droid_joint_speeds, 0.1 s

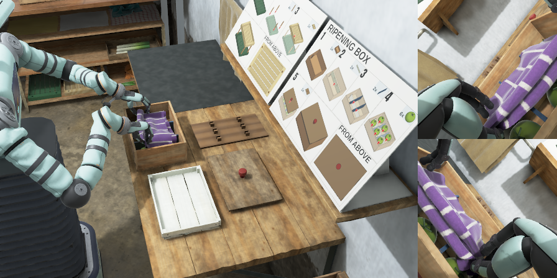R joints 40 34 -43 118 36 -98 84, 505 -97 98, 26 0 -97, 96 14 26, 1, tips 15 26 104, 18 40 105, 3 39 105. L joints 44 35 -47 115 38 -97 86, 518 86 98, 26 0 -97, -96 14 -25, 28, tips 10 -19 105, 18 -62 105, 3 -57 105. Torso joints 251. Base. Camera 364 -1397 1149, 22 75 -63, 96 -28 0

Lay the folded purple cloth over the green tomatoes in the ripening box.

[0.00, 0.00, 0.00, 0.00, 0.00, 0.00, 0.00, 0.99, -0.026, -0.137, 0.034, 0.005, 0.091, 0.041, -0.006, 0.052, 0.015, 0.00, 0.00, 0.00, 0.00, 0.00, 0.00, 0.00, 0.63, 0.000, 0.000, 0.000, 0.000, 0.000, 0.000, 0.000, 0.000, 0.000, 0.000, 0.000, 0.000, 0.00]
